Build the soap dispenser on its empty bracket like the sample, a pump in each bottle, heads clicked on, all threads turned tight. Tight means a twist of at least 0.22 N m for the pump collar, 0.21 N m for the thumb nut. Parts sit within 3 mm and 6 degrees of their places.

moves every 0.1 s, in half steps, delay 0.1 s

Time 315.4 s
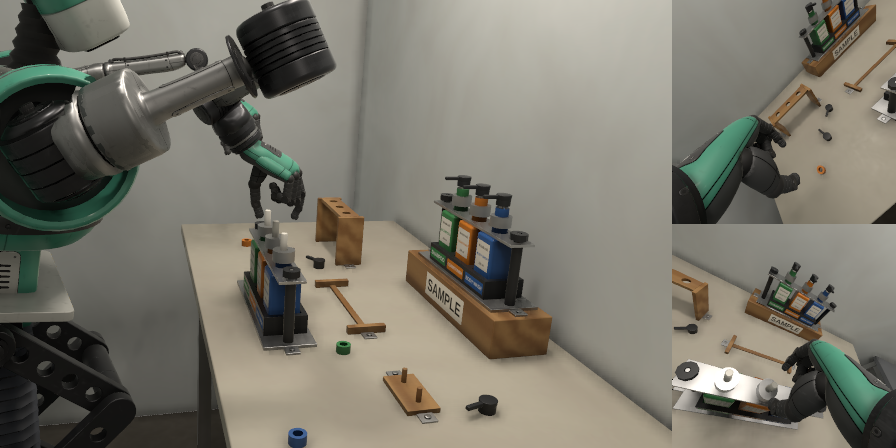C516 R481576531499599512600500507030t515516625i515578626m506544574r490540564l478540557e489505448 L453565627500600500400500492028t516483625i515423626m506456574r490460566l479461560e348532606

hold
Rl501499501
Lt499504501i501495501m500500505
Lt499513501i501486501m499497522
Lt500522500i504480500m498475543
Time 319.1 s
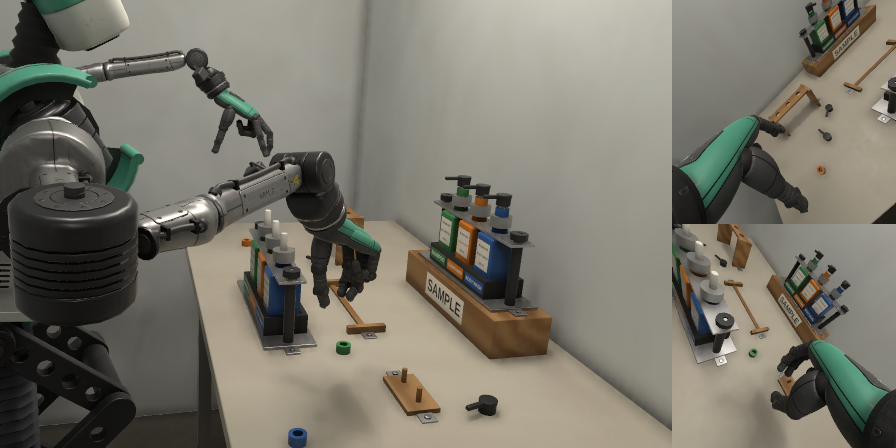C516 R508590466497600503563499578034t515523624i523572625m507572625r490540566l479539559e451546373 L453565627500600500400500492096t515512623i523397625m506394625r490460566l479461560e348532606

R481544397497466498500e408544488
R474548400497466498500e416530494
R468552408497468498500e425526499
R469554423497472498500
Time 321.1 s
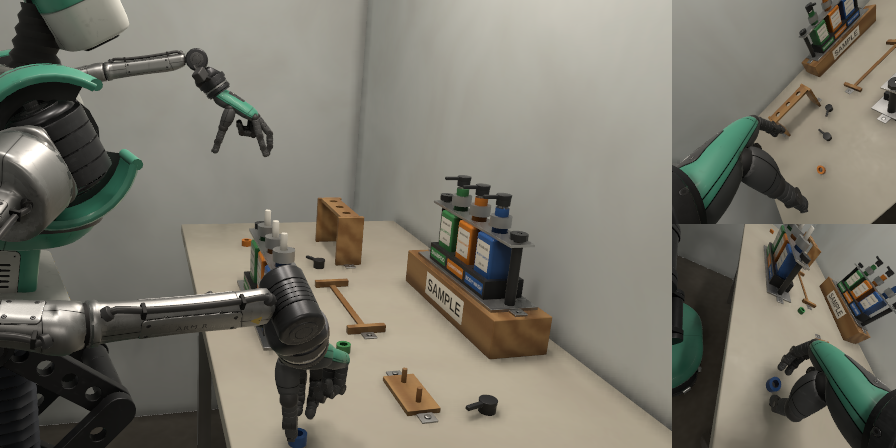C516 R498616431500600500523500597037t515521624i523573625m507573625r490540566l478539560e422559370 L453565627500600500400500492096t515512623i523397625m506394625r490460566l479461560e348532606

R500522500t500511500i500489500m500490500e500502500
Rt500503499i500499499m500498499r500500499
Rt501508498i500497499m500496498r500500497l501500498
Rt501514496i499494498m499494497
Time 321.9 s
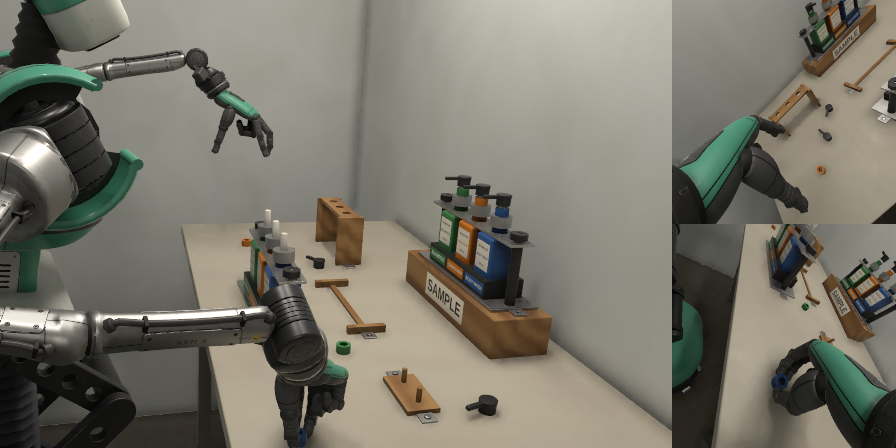C516 R498620431500600500523500597016t515532624i524563625m506562624r490540562l479539556e422560370 L453565627500600500400500492096t515512623i523397625m506394625r490460566l479461560e348532606

Rl500500498
Rt500509497r500501497l500500498
R500498500
R500486504r500501497l500501498
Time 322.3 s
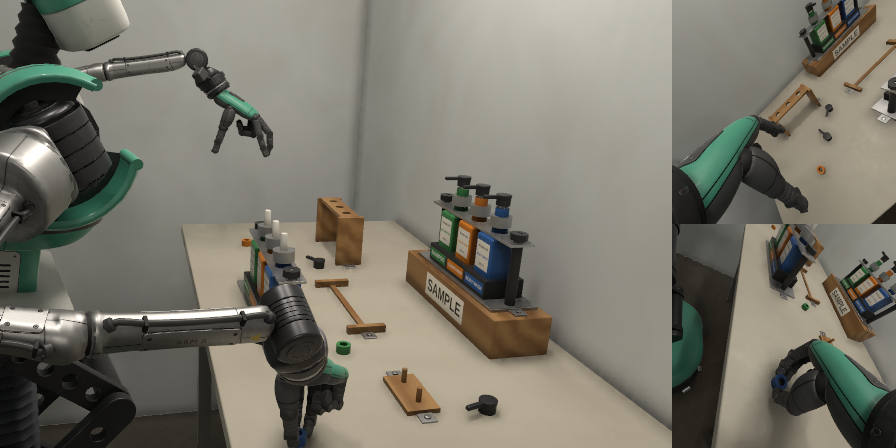C516 R498620431500600500523500597016t515531624i523563625m506562625r490541559l479539554e422560370 L453565627500600500400500492096t515512623i523397625m506394625r490460566l479461560e348532606

R499472513500496500500
R493454541500490500500
R491442570500484500500m500496498r500501499l500501499e542490498
R488434592500482500500e561490501
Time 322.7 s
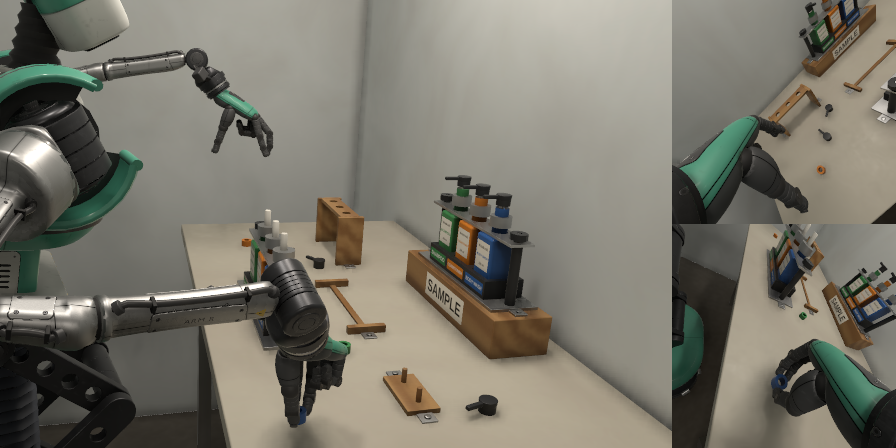C516 R497613437500600500518500598016t515531623i523563625m506562625r490541557l478540552e424558370 L453565627500600500400500492096t515512623i523397625m506394625r490460566l479461560e348532606

R485430605500482500500e579476503
R485430609500482500500t500510497i499494498r499501499l500501499e593466507
R484432611500482500500t501512497i499493498m500495498e605448515
R484434613502482501500t501514496i499492497m500494498e613436528
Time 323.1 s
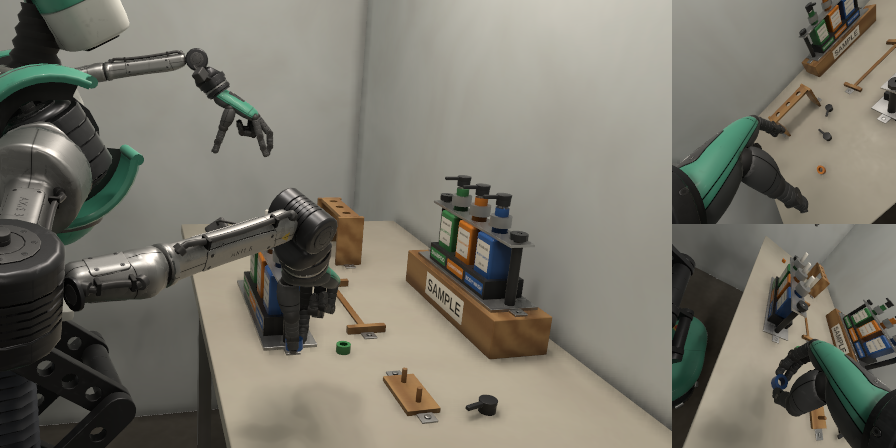C516 R494598459500600499505501600016t515531623i523563625m506562625r490542556l478542551e440553370 L453565627500600500400500492096t515512623i523397625m506394625r490460566l479461560e348532606

R483434615502482501500r500501500
R483436615503482499500t501515495i499491497m500493497
R483436615503482499500t501515496
R483438615503482499500
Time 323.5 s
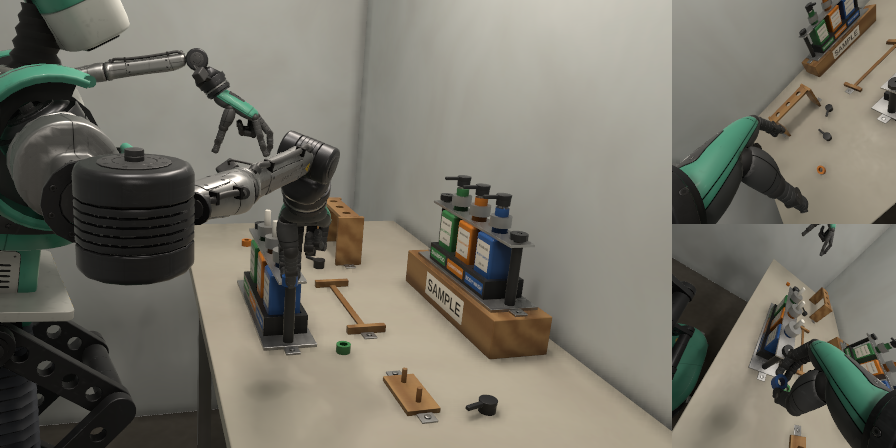C516 R490585483500600499491501600015t515531623i524562625m507562625r490543556l478542551e465538379 L453565627500600500400500492096t515512623i523397625m506394625r490460566l479461560e348532606

R483442615502482501500e582420595
R486450607502482501500e564426596
R489458595503482499500
R492476568503486499500
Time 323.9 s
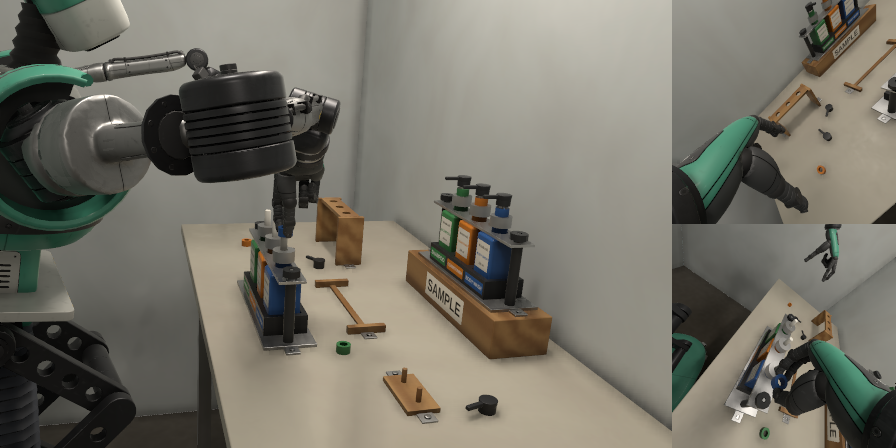C516 R487573506500600499477501597015t515531624i524562625m507561625r490543556l478542551e482522399 L453565627500600500400500492096t515512623i523397625m506394625r490460566l479461560e348532606

R495492542503490499500
R500498519t502513496i499493498m499495498
Rt501510497i499494498m499496499
R501500498502500501500
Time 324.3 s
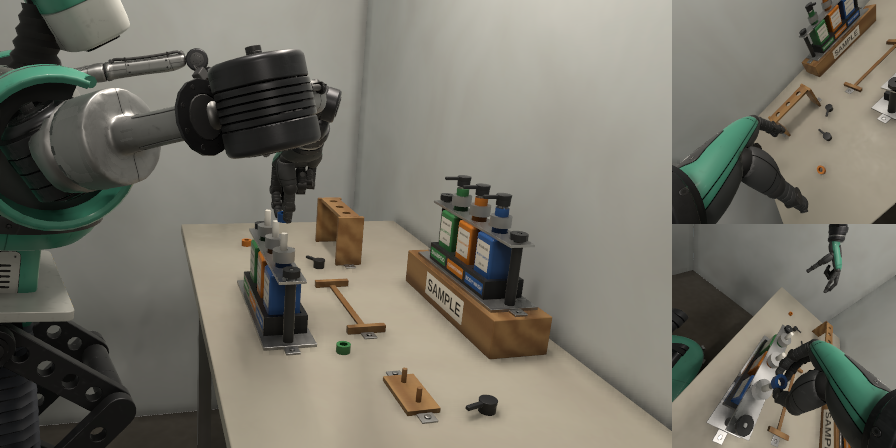C516 R486571515500600500471500596016t515531624i524563625m506562625r490543556l478542551e487517409 L453565627500600500400500492096t515512623i523397625m506394625r490460566l479461560e348532606

Rm500496499
R500500500
hold
hold
hold
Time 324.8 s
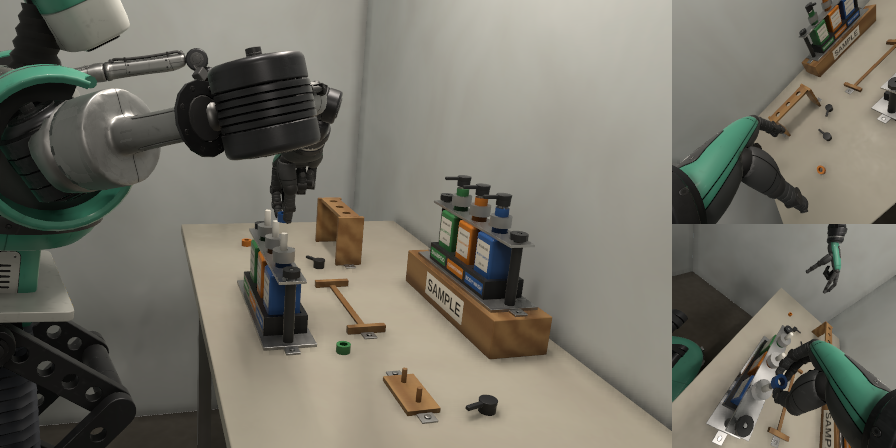C516 R486572515500600500471500596016t515531624i524563625m506562625r490543556l478542551e487518409 L453565627500600500400500492096t515512623i523397625m506394625r490460566l479461560e348532606

R499506497t502516495i498491497m500493497
R500514496498500499500t502518494i498490497m500492497
R499520497t502519494i498489497
R500520500499502502500
R500518500500514500500
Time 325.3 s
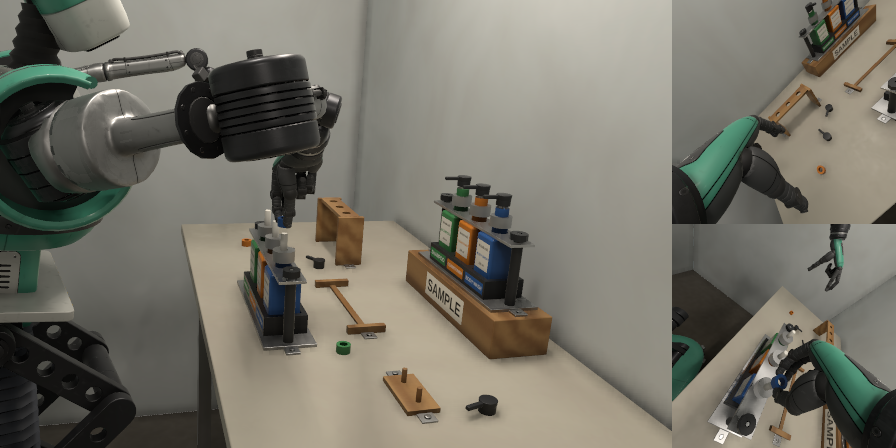C516 R486574514500600500471500596015t515532624i523563625m506561625r490543556l478542551e487518409 L453565627500600500400500492096t515512623i523397625m506394625r490460566l479461560e348532606

R500514500500530500500t502518494
R499510497500550500500e487480487
R499508497500566500500e485468490
R498506499501572498500t502519493i499488496m499491496e487464499
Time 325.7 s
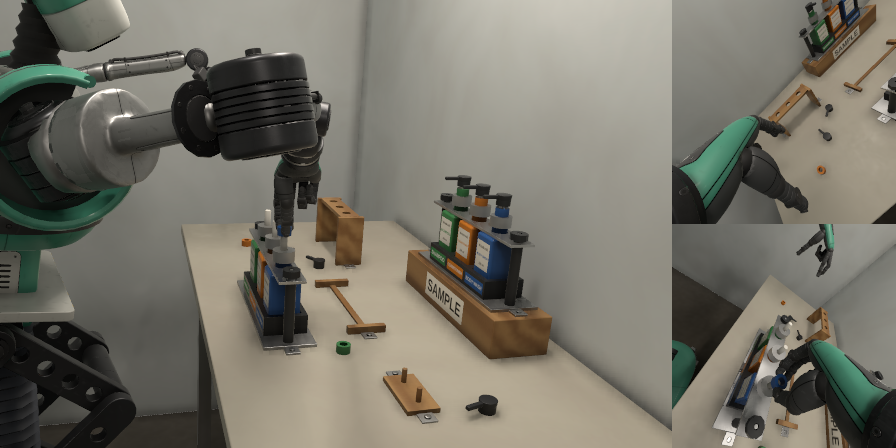C516 R486578514499600499492501600015t515532624i523563625m506562625r490543556l478542551e486517407 L453565627500600500400500492096t515512623i523397625m506394625r490460566l479461560e348532606

R500506500501574498500t502522492i498487496m499490496
R500508500500574500500t504524491i498486495m499488495
R501510498502574501500t506526490i498486495m500487494
R501512498502574501500e507468552
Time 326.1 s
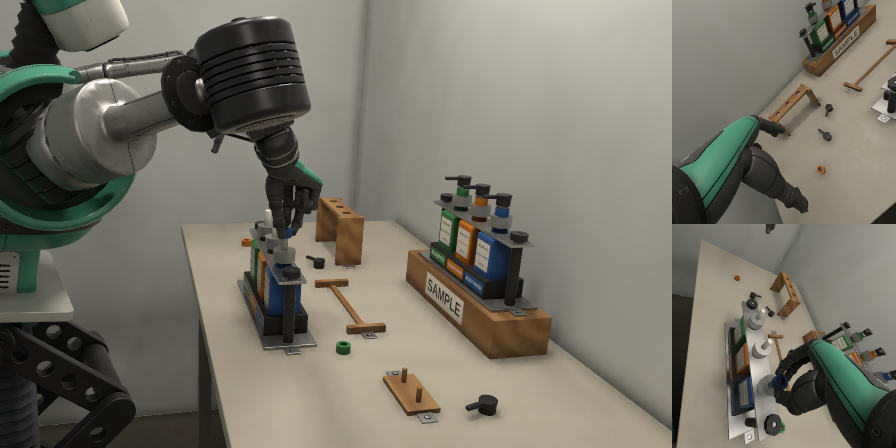C516 R486579514500600500544500590014t513532624i523562625m506562625r490543556l478542551e485511409 L452565627500600500400500492096t515512623i523397625m506394625r490460566l479461560e348532606

R500512500500574500500
R497506501500574500500t504525490m499489495
R498506499500570500500t504521492i497488496m499491496
R500504500500544500500t504522492m499490496e502480549
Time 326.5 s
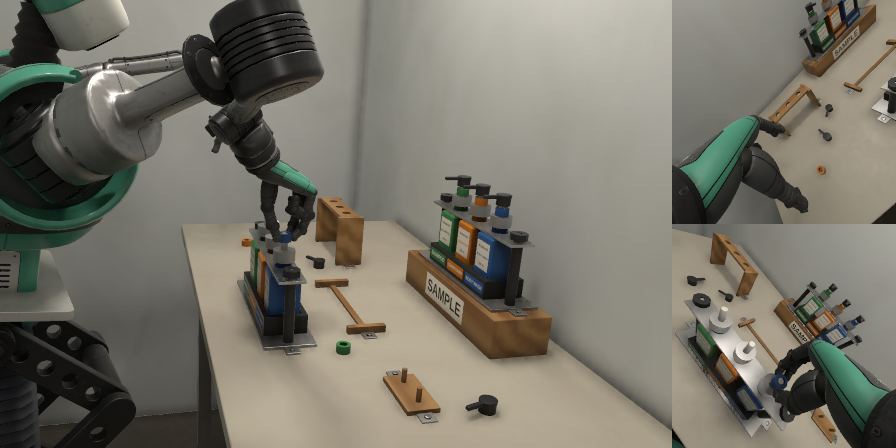C516 R486581514500600501584500555014t514532624i525562625m507561625r490543556l478542551e486504421 L453565627500600500400500492096t515512623i523397625m506394625r490460566l479461560e348532606

Rt505521493
R499504497499504502500t505522492
hold
hold
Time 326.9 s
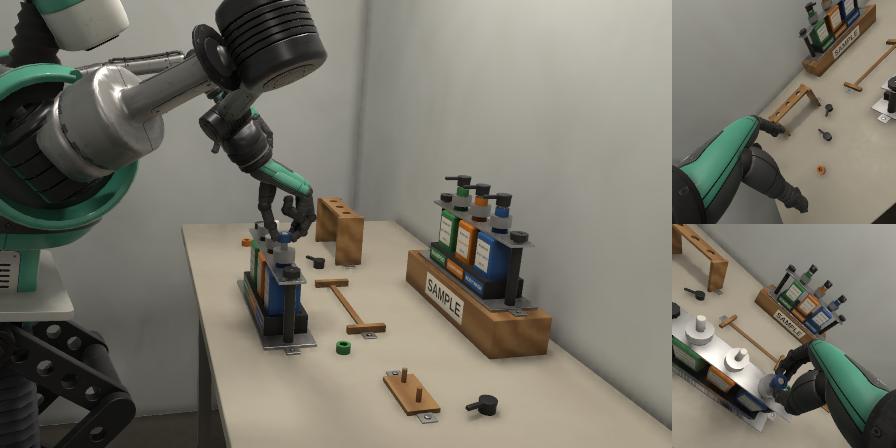C516 R486581514500600501593499537015t515532624i524562625m507561625r490543556l478542551e487502427 L452565627500600500400500492096t515512623i523397625m506394625r490460566l479461560e348532606

hold
R500504500499484502500
R500504500500464500500
R501506498500442500500
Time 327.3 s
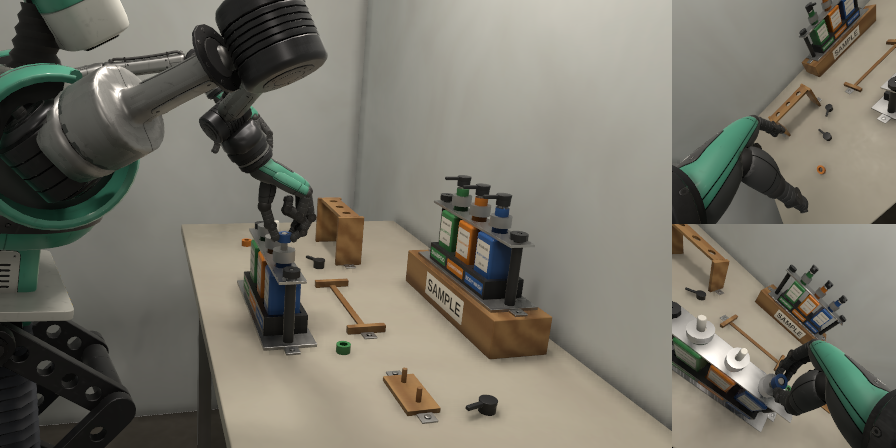C516 R486581514500600501591500541015t515532624i524562625m507561625r490543556l478542551e487502426 L452565627500600500400500492096t515512623i523397625m506394625r490460566l479461560e348532606

R501508498499426502500e494534432
R498508499499418502500e495548430
R498510499499418502500t500523492i498485495m499492497e498554440
R498510499499418502500
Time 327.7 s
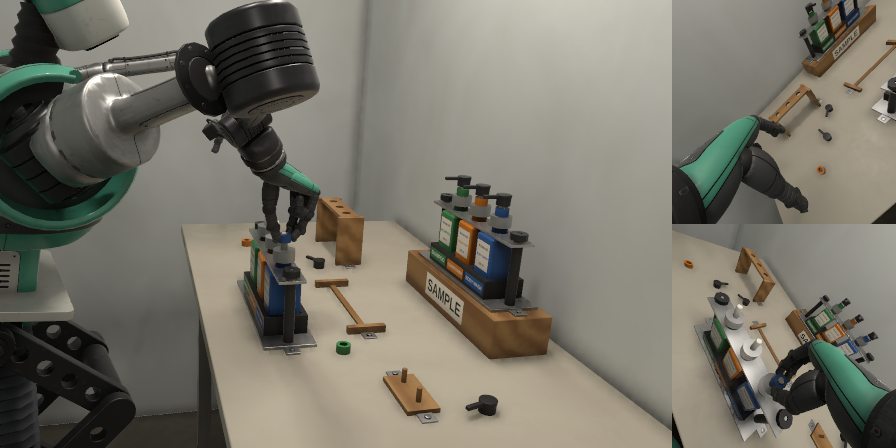C516 R486581514500600500555500583014t519532624i523563626m506560625r490543556l478542551e486512410 L452565627500600500400500492096t515512623i523397625m506394625r490460566l479461560e348532606

R500510500499420502500t499523491
R502504501502420501500t500522492i498486495e508544488
R502504501502418501500t499520493m500493497
R503504499502418501500t499519493i498487495m500494497
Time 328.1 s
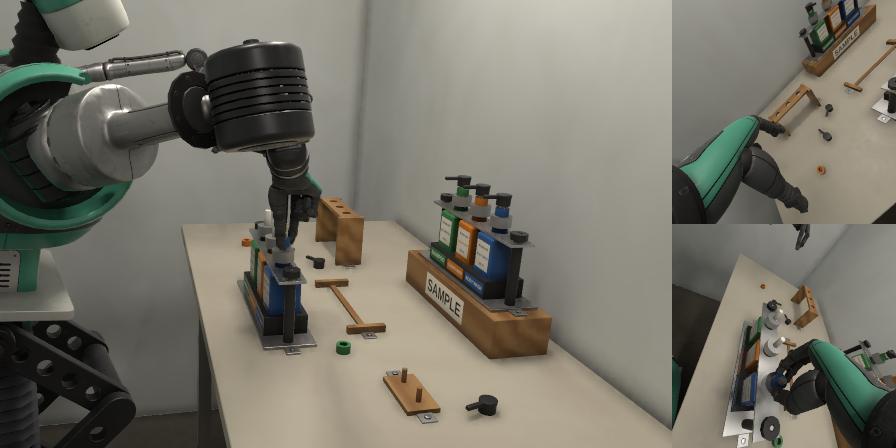C516 R486582514499600499500501600014t517532624i523563626m506560625r490543556l478542551e487520408 L453565627500600500400500492096t515512623i523397625m506394625r490460566l479461560e348532606

R500504500500420500500t498518493
R497504501500446500500t498518494
Rt500522492i499486495m500492497
R500498500m500491496
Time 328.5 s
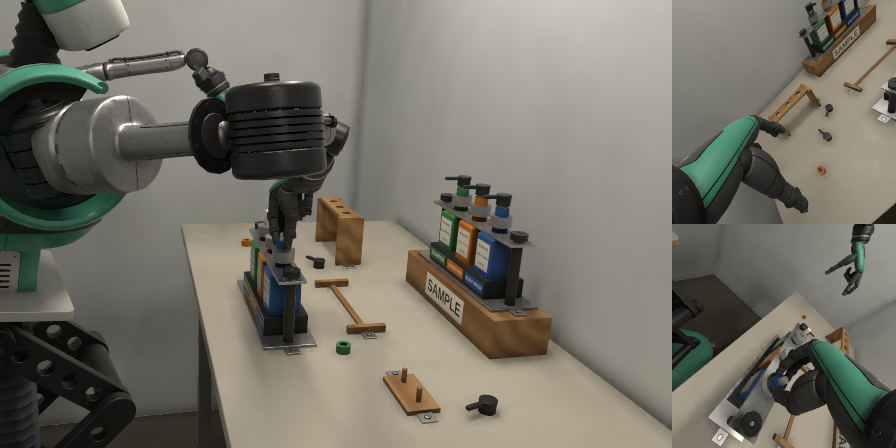C516 R486583514499600500455500589015t514532624i523562625m506561625r490543556l478542551e490524412 L453565627500600500400500492096t515512623i523397625m506394625r490460566l479461560e348532606

Rt501518494i499489496m500493497
hold
Rt502520493i497488496m500492497
Rt502525491i497485495m500490496
R501498498500514500500t502524491i498486495
